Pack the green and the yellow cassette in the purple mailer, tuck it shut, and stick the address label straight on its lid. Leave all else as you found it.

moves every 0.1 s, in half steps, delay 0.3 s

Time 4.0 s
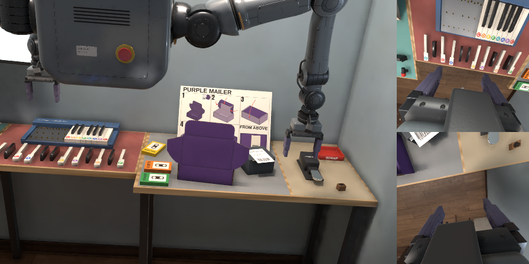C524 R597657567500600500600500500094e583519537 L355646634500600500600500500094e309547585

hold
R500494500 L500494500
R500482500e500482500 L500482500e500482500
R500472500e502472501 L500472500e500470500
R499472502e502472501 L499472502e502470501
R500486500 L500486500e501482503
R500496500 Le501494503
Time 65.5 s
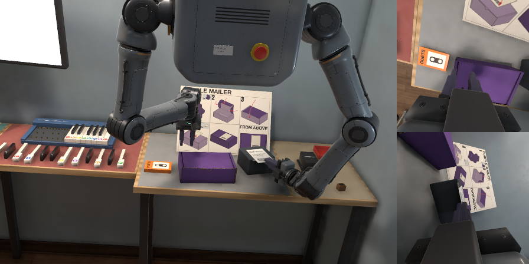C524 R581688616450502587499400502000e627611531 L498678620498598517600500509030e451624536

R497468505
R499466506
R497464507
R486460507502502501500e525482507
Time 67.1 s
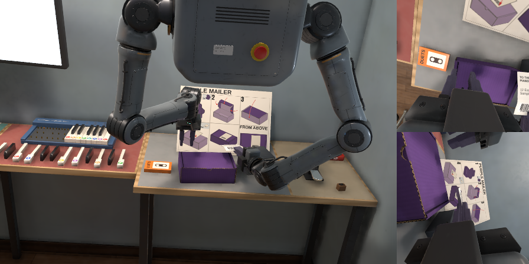C524 R543674608464505593499400505000e614616523 L498678620498599517600500509030e451624536

R461502488498504499500
R482502496
hold
hold
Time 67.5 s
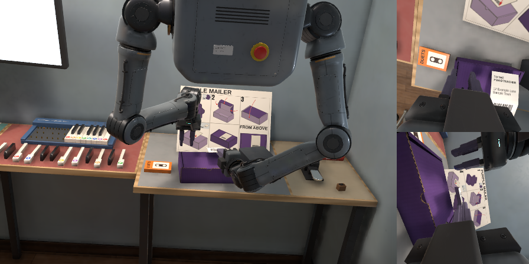C524 R529675604470507595499400507000e602619520 L498678620498598517600500509030e451624536

hold
R502518496494500499500 L523504502
R504536495487500499500 L548508505
R505536498487500499500 L565510508
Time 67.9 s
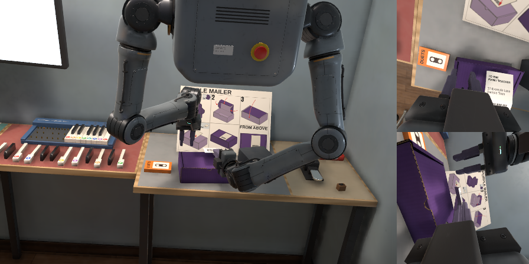C524 R527675603470507595499400507000e601619520 L498678620498598517600500509030e451624536

R503530499491500500500 L569510508
R501526498494500499500 L572510507
R500524496 L567512507
R499514497497500501500 L550518506501498498500
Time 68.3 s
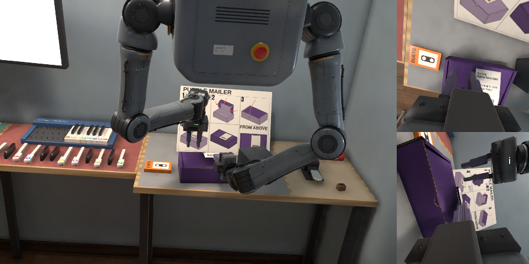C524 R528681603470514594498401514000e601619520 L507679621498599517600500509030e454624541

R500506500 L532524502
L516528499500500500500
L506530501
L502524501
